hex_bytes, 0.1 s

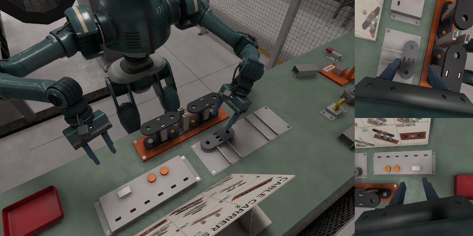R -216 558 328, 27 92 -28, -73 1 -69, 43. L 161 628 520, -34 92 -19, -52 -1 86, 72. Base. Camera 746, 0 77 64, 100 1 0

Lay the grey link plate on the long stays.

8008008008008008009B07C27D289F800800800595800800800
